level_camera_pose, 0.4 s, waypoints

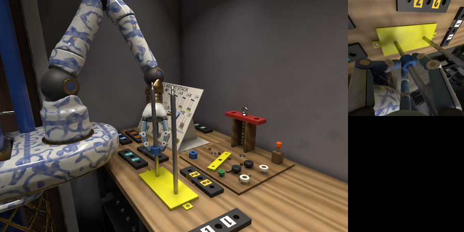R -73 309 701, 1 89 -46, 3 -46 -89, 29, tips 0 -20 133, 23 9 151, -21 8 151. Base. Camera 431, -1 28 96, 100 3 0
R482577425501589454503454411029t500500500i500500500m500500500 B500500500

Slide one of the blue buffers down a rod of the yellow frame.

R482595425501589455503455411014i488498496m510499497 B500500499
